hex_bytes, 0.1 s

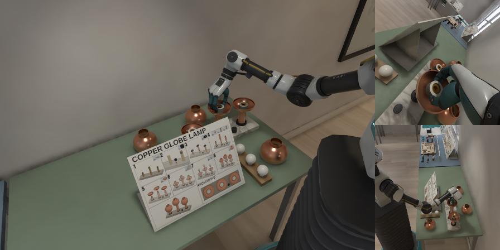R 120 662 929, 2 100 0, -81 1 -59, 36, tips 15 20 124, 24 71 125, 6 71 125, -10 40 65, -22 39 58. Base. Camera 857, -3 64 77, 100 5 0

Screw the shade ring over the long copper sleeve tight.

8007F98068087FCA4DC9D8008008007F97E97F67FF7E97FA8008007EE80780C7EB800800800
